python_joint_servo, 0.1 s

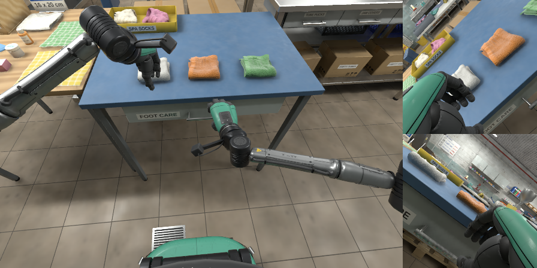R joints 48 44 -80 108 -30 -57 94, 543 -88 780, 58 7 -81, 80 10 59, 32, tips 15 23 124, 21 70 125, 4 70 125, -13 70 121, -28 72 109. L joints 65 36 -56 104 38 -78 45, 580 89 920, 6 -1 -100, -98 16 -6, 37, tips 15 -21 124, 21 -73 125, 4 -73 125, -13 -73 122, -28 -75 109. Torso joints 227. Base. Head -5 47. Camera 136 -13 1267, 57 -5 -82, -8 -100 1
right.servo_j([0.831, 0.762, -1.395, 1.886, -0.528, -0.998, 1.645])
right.gripper.move(0.032)
right.move_thumb(0.015, 0.023, 0.124)
right.move_index(0.021, 0.070, 0.125)
right.move_middle(0.004, 0.070, 0.125)
right.move_ring(-0.013, 0.070, 0.121)
right.move_little(-0.028, 0.072, 0.109)
left.servo_j([1.129, 0.631, -0.969, 1.807, 0.662, -1.366, 0.777])
left.gripper.move(0.037)
left.move_thumb(0.015, -0.021, 0.124)
left.move_index(0.021, -0.073, 0.125)
left.move_middle(0.004, -0.073, 0.125)
left.move_ring(-0.013, -0.073, 0.122)
left.move_little(-0.028, -0.075, 0.109)
torso.move(0.227)
base.move(0.000, 0.000, 0.000)
head.move(-0.080, 0.820)

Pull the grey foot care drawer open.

right.servo_j([0.801, 0.651, -1.415, 1.727, -0.690, -1.014, 1.756])
right.move_ring(-0.013, 0.070, 0.122)
left.servo_j([1.130, 0.632, -0.968, 1.808, 0.663, -1.368, 0.777])
left.move_thumb(0.015, -0.021, 0.125)
